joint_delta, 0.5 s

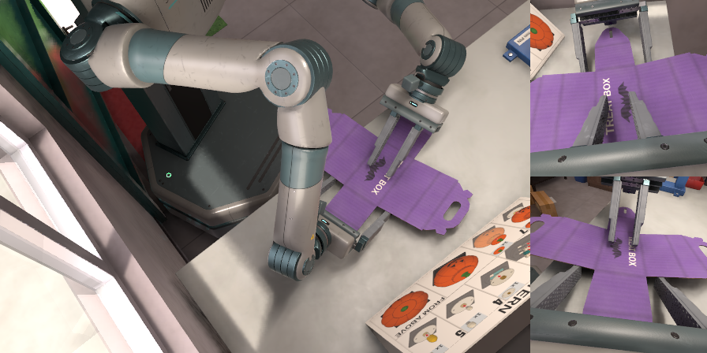R joints 106 -14 137 101 97 98 -164, 612 -179 18, 12 81 -58, 99 -15 0, 128. L joints 53 14 -44 87 86 -79 134, 627 -91 30, -11 -78 -61, -99 14 0, 36. Torso joints 589. Camera 810 -578 1200, -31 27 -91, 86 49 -15

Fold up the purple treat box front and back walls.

R509497498503496505506501 L489499495489493507485500
